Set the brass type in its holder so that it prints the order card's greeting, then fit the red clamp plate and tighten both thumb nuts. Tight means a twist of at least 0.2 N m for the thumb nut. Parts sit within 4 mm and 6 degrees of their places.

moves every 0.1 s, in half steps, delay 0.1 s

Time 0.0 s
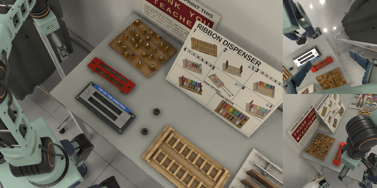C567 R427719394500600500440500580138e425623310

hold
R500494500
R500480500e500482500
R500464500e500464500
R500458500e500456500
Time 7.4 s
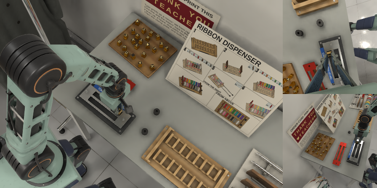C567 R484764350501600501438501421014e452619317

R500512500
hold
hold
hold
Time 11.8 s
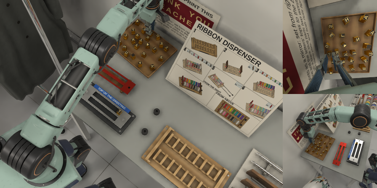C567 R516767447504600507448508415018e471681367

R500512502
R502506500500500500490
hold
hold
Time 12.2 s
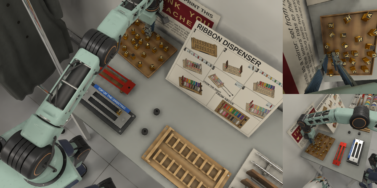C567 R517770448504600507448508415018e472683368

hold
hold
R498490500
R498474500
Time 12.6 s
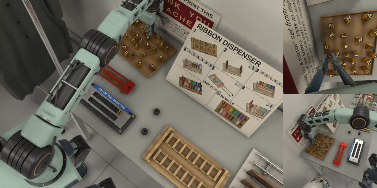C567 R517770448504600507448508415014e472683368

R496448489
R490430474
R482442448500502500500
R472472426
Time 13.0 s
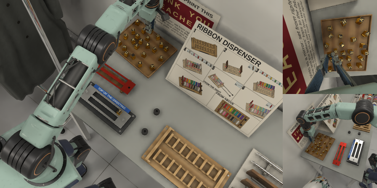C567 R516760445505600507448508415014e471672365

R466492411500504502500e476394449
R462496398498504502500e473402445
R458498386498504502500e472408439
R457500381498504502500e472418437
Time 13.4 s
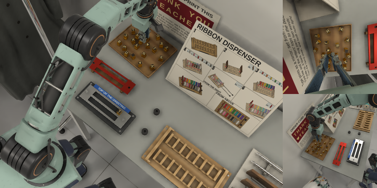C567 R509757427505600508446509416014e466648353

R457500383496504501500e474430437
R456500387496504501500e474440439
R456500385e470446436
R458498386498504502500e470450438
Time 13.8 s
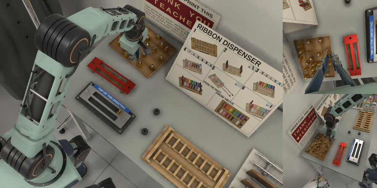C567 R499756402505600508443509418014e459631339

R456498385498504502500
R456500385498504502500
R458500386
R460500388498504502500
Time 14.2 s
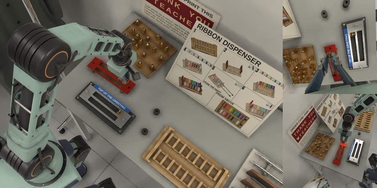C567 R489756377505600508441509420014e452621324

R462506398
R470524424498502500500
R482536450
R492534474
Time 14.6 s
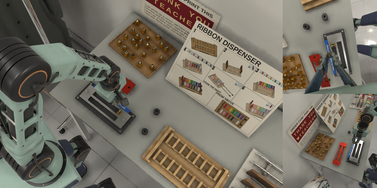C567 R481758356505600508439509421014e446616313

R497524493498502502500
R498512500
hold
hold
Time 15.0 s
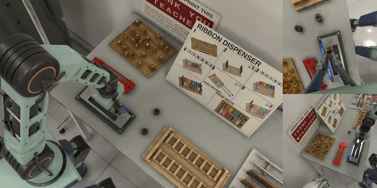C567 R480764353505600506439508422014e449617316

hold
R502504498500498500500
R505510497
R504512499
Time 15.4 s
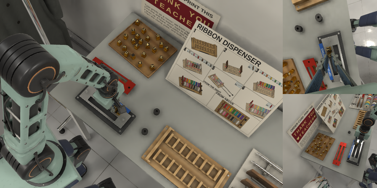C567 R480764353505600506439508421014e449617316

R502510500
hold
R500502500
hold
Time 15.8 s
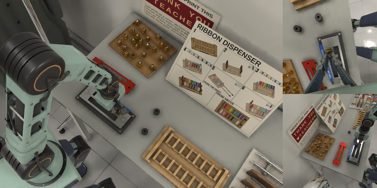C567 R480766353505600506439508421014e451618318

hold
R500504498
R502508498
R502506498
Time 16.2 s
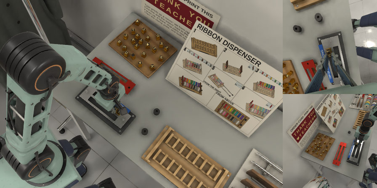C567 R481767352505600506439508421014e452618318

R500504498500500500510
R500502500500500500507
R500500500
hold
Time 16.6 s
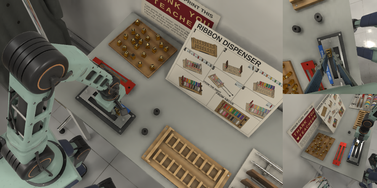C567 R481768352505600506439508421022e453619319

R500498500
R500486500
R502472502500502500500
R513464520500506500500
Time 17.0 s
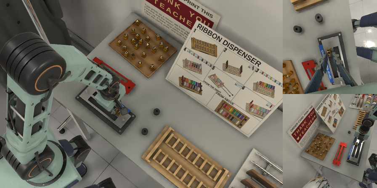C567 R481766352505600506439508421022e452618318

R529468543500512502500
R549480569497520504500
R561494585497526504500
R565498594497528504500
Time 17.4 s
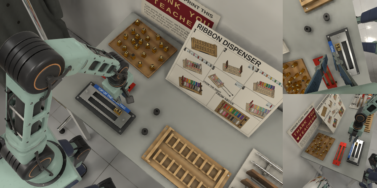C567 R489760363504600505430506429022e451618319

R567498598500530502500e530542566
R567498598500530502500e527546567
R567498596500528502500
R566500592500526502500
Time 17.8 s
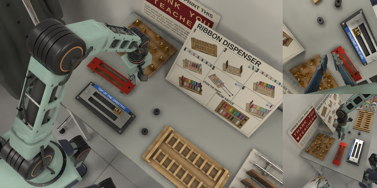C567 R504759384502600502416503446022e459628333

R561502587500526500500
R552508576500524500500
R543514560500518500500
R525520535
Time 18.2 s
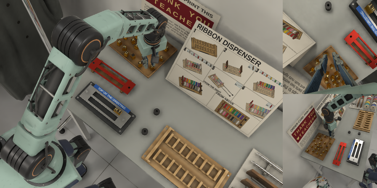C567 R516760401500600500407500462022e466640346

R508522512502502498500
R500514500
hold
hold
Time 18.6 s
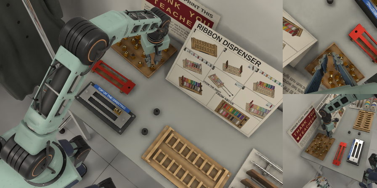C567 R518764404501600501407501464022e469646349

R500514500500500500500
R500528502
R500530502
R500520500
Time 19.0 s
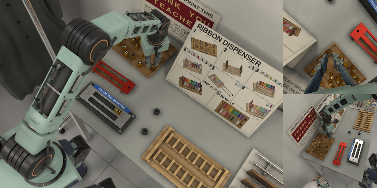C567 R518768404501600501407501464022e469647350

R500512498
R500506500500500500487
hold
hold
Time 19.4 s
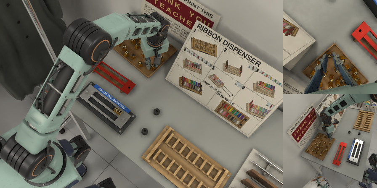C567 R518770404501600501407501464022e470649351

hold
hold
hold
R500496500
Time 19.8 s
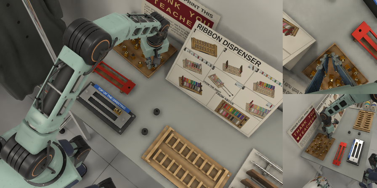C567 R518770404501600501407501464014e470649351

R500482500500500500494
R498466498
R488444484500496500500
R475434467500490500500
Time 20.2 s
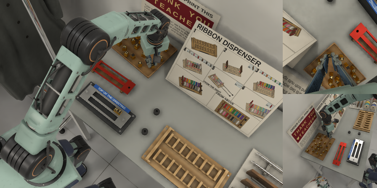C567 R518765404501600501407501464014e469647350

R453450441500482500500
R433480418498474500500e458436446
R424496408498470500500e457440444
R422498406498470502500e461446441
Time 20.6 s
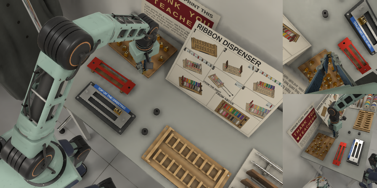C567 R506757390502600502414502450014e462633339

R421498404498470502500e462450439
R422498406498470502500
R424498406498470502500
R430502411498472502500
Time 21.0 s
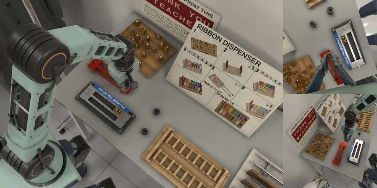C567 R489756369501600502427502432014e452621325

R441518427498478502500
R460532451498484502500
R480536476
R493528493
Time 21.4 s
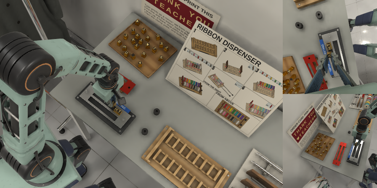C567 R477761356501600501438501421014e447617317

R498516500500500500500
R500504500
hold
hold
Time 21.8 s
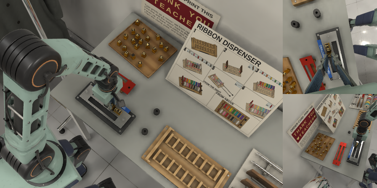C567 R477764356501600501439501421014e449618320

R504504499
R505508497
R505510497
R500510498
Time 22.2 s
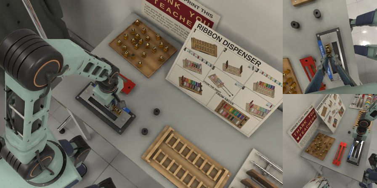C567 R478765355501600501439501421014e450619320

hold
hold
R500500500
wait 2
R502504500
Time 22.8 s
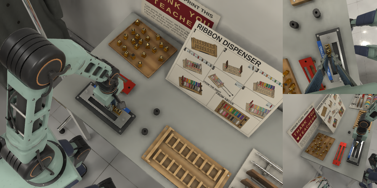C567 R477766355501600501439501421014e451619321

R502508500
R502508500
R500504498500500500510
R500502498500500500508
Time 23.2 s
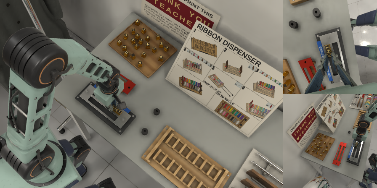C567 R478768355501600501439501421014e452620322

hold
hold
R500496500
R500482500
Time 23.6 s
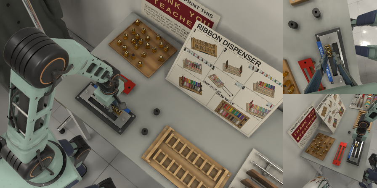C567 R478768355501600501439501421022e452620322

R503468507500502500500
R513466531500518500500
R527472557500538500500
R542484586500556500500
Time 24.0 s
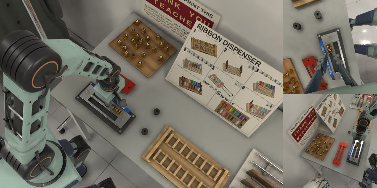C567 R479762357501600501434501425022e449618320

R551494606500568500500
R554498614500574502500e513542579
R554498616502576500500
R554498614502574498500
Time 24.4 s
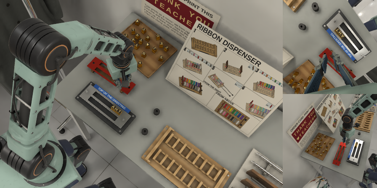C567 R490760379500600500407500464022e452625333

R558500615502576498500
R556500613502574500500
R551500608502568500500
R545506595502560498500
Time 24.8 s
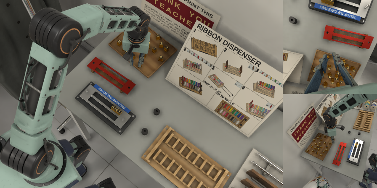C567 R502760403500600500402500520022e455638350

R538514577502550498500
R523520544502530498500
R510524516502510498500
R502516502
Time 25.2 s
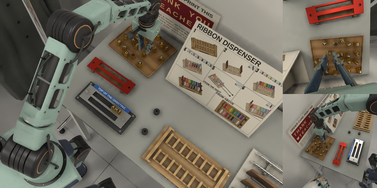C567 R510762420500600500415500553022e458652361

hold
hold
hold
R500514500
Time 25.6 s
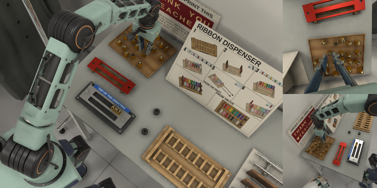C567 R510764420501600501416500554022e459653361

R500526500
R500528500
R500520500
R500512500
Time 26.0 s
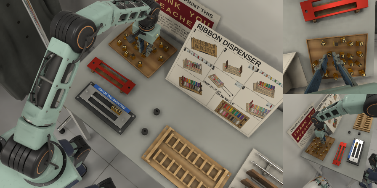C567 R510768420501600501416500554022e459655362

R500506500500500500486
hold
hold
hold
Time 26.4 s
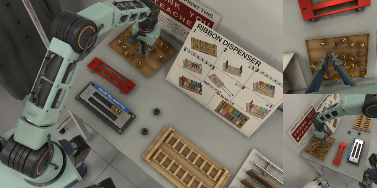C567 R510770420501600501416500554015e460656362

R500498498
R500484498
R500468498500498500500
R492444488500492500500
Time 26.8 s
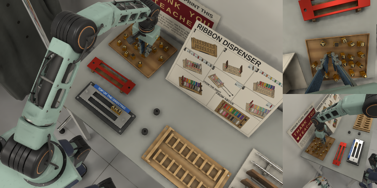C567 R510769420501600501416500554014e460655362

R482432473500480500500
R467450444500460500500e473432455
R453480415498444500500
R443496401498434500500
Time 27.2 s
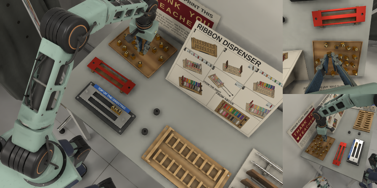C567 R506757413501600502408500539014e456644355

R440496397498430500500
R442496397498430502500
R442498397498430502500
R442498397498430500500
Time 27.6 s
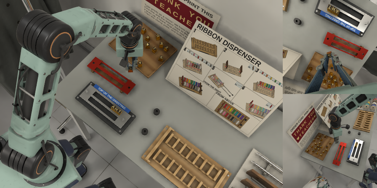C567 R493757391501600502401501489014e451628339

R442498399498430500500
R443498401496432501500
R448504408496438501500
R459520428498452500500
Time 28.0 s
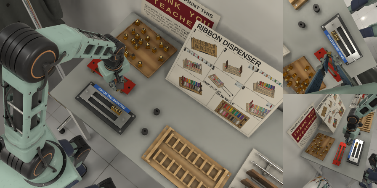C567 R481756369501600502420502440014e447619323

R472534451498466500500
R488534478498484502500
R495528493
R498514500500500500500
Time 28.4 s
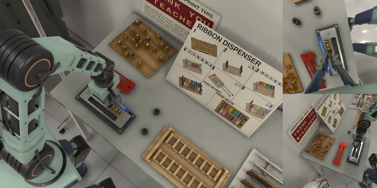C567 R474762358501600501439501421014e447618320

R500504500
hold
hold
R502504498
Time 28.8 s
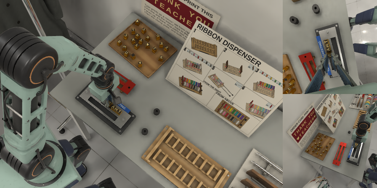C567 R474764358501600501439501421014e448619321

R503508496
R503510496
R500510498
hold
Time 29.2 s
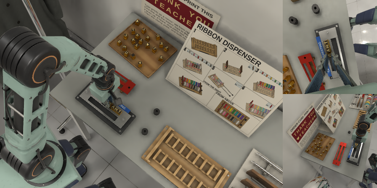C567 R474766358501600501439501421014e449619322

hold
hold
R502504500
R502508500
